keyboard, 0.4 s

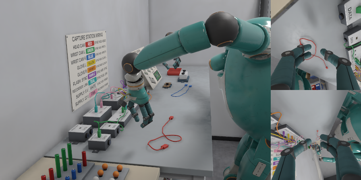R 205 271 1669, -7 67 -74, 92 -25 -30, 23, tips 0 -21 145, 12 19 147, -12 19 147. L 8 360 997, 9 95 29, -67 -15 73, 24, tips 0 21 145, 12 -20 147, -12 -20 146. Base. Camera 1275, -1 24 97, 100 3 0

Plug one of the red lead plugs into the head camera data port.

R> x1 L> d43 f19 s8 i5 q10 l19
